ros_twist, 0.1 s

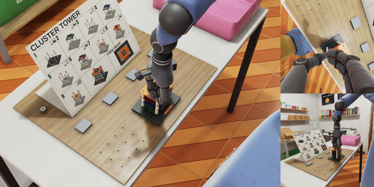R 500 -13 135, 4 0 -100, 97 -24 4, 5, tips 0 -15 178, 15 12 178, -15 14 179. Camera -79 463 1088, 51 -35 -78, -57 -82 0

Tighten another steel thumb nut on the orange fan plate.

twist: {linear: {x: 0.005, y: 0.010, z: 0.000}, angular: {x: 0.00, y: 0.00, z: -0.70}}
gripper: {position: 0.000}
thumb: {thumb_x: 0.000, thumb_y: 0.000, thumb_z: 0.000}
index: {index_x: 0.000, index_y: 0.000, index_z: 0.000}
middle: {middle_x: 0.000, middle_y: 0.000, middle_z: 0.000}
